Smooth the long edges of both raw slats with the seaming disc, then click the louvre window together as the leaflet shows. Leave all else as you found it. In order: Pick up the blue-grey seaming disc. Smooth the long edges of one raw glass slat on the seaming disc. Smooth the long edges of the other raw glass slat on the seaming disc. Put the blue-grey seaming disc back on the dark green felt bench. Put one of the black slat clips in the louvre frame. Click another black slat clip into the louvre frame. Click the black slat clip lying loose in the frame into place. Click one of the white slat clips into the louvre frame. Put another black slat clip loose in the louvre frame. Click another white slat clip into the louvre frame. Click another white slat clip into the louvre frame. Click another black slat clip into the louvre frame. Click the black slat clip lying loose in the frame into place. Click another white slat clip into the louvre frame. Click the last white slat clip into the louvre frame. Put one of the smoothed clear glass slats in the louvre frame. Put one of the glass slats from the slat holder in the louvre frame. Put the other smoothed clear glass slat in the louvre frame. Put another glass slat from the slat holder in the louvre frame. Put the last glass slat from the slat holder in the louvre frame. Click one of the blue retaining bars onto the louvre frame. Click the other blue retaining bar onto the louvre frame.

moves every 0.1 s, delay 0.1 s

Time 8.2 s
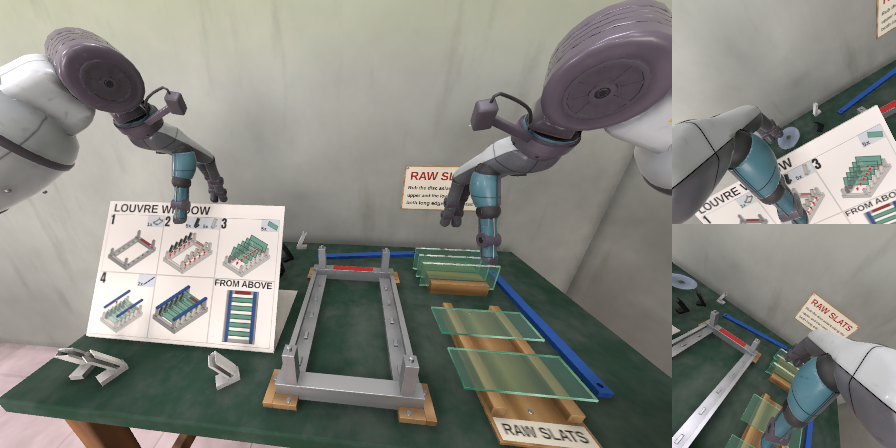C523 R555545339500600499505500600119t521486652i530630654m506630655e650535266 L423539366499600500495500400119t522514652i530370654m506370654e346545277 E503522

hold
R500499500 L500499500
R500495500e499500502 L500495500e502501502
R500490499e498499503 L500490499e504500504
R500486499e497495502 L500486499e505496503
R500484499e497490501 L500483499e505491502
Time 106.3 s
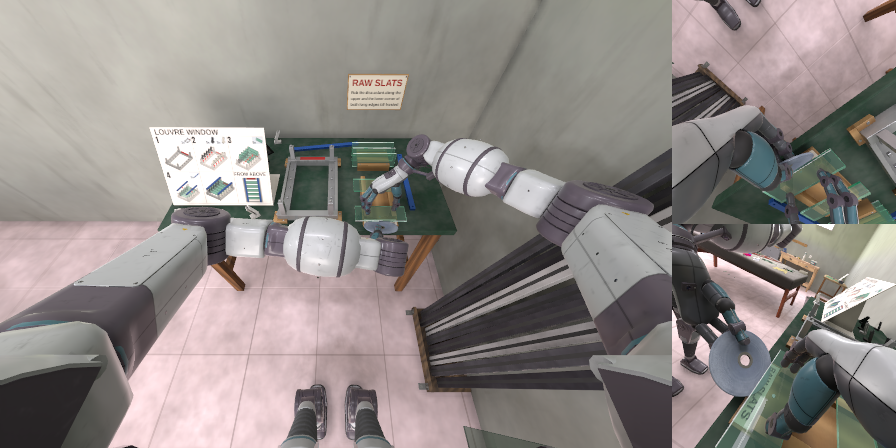C554 R540670388499598481401497488087t521504653i533611655m509611655e615585314 L534666360514524596497403524001t521454653i535434654m509430654e421610317 E500554

L564502504m497525485
Rm498510501 L563501503m497526484
L554500503
L514500504
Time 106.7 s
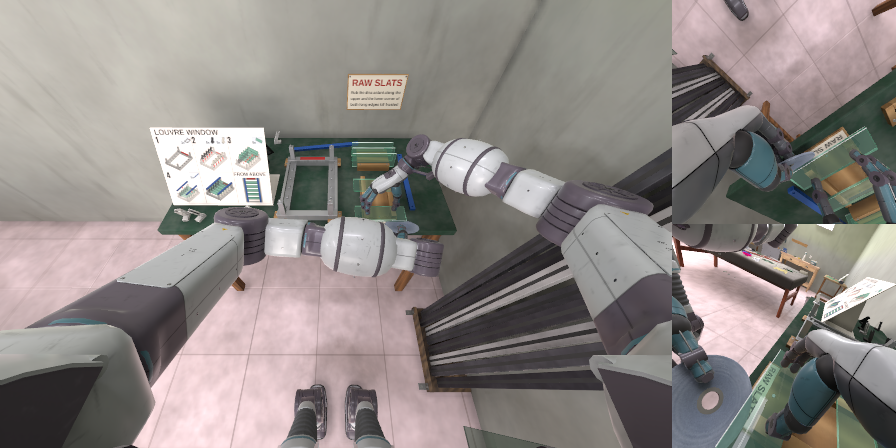C554 R539671388499598481401497488087t521504653i533611655m509612655e614585314 L556667360511524596498403524001t520454653i535435654m509430654e444612318 E500554

L471500504
L442501505m498524486
L435500506
Rm499507502 L436501506
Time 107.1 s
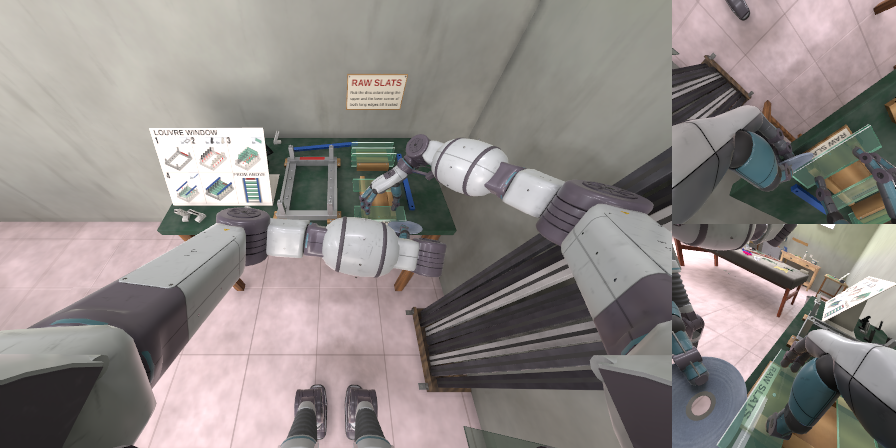C554 R540671388500598481401497487087t521505653i533611655m509613654e615585314 L548666359513524596498403524001t521454653i535434655m508430654e433611318 E500554

Rm499507503 L443501506
L462501506
hold
Rt501500501
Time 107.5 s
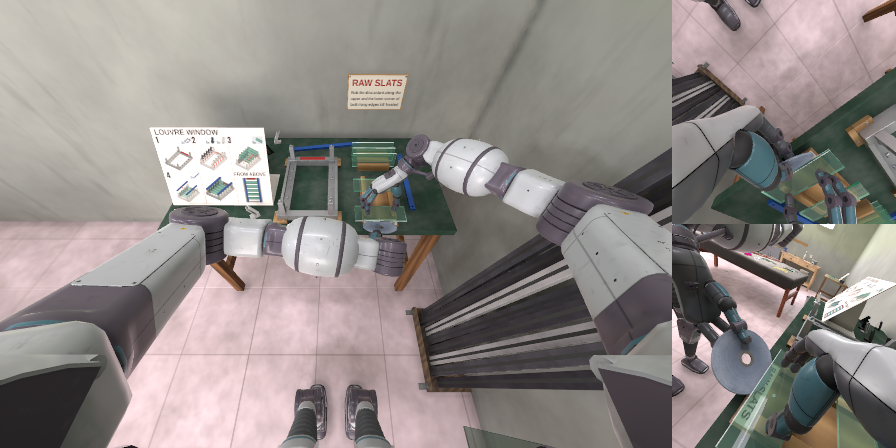C554 R540671388499598481401497488087t521504653i533611655m509612654e615585314 L530666360514524596497403524001t521454653i535434655m509430654e418609317 E500554

hold
L502501505
Rm499508502 L521501505
L544502505
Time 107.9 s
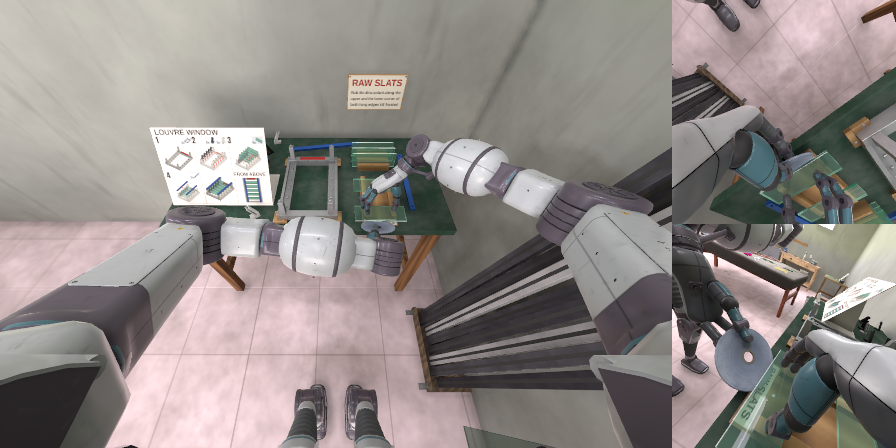C554 R539670388499598481401497487087t521504654i533611655m509612655e615585314 L530666360513524596498403524001t521454653i535434655m509430654e418609317 E500554

L560502505
L563501504t503474490i498507498m497526484
Rt500502500m499510502 L562500503
L557500503501501499500
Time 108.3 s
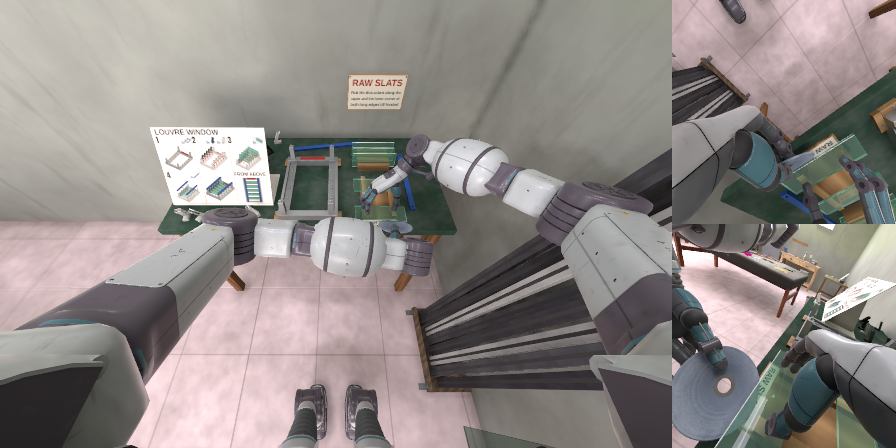C554 R539670388500598481401497487087t521504654i533611655m509611654e614585314 L553667360511524596498403524001t520454653i535435655m509430654e444612318 E500554

L533500504496501501500
L506500504490502502500
L488500505486503503500
L484501504485503504500
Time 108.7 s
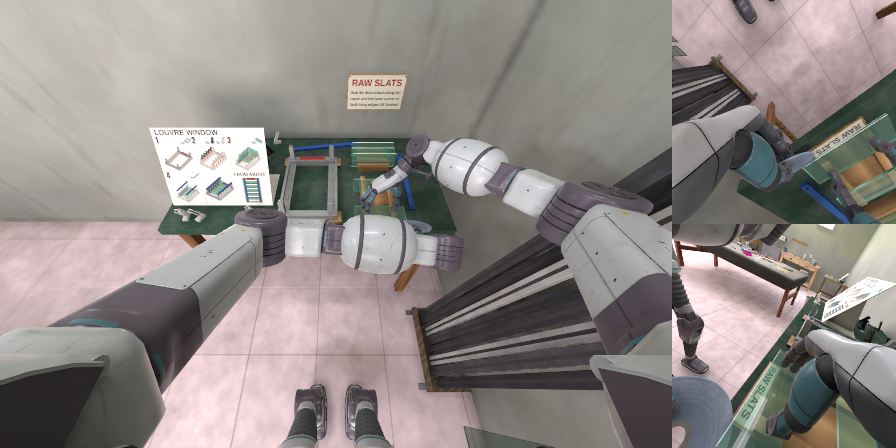C554 R539671388499598481401497488087t521505653i533611655m509613654e614585314 L563666360511531595500405531001t521454653i535435655m509431654e452612318 E500554

Rt501500500 L485502505485503505500
L486503505484502505500
Rm498509502 L486502505484502505500
L486501501485502505500
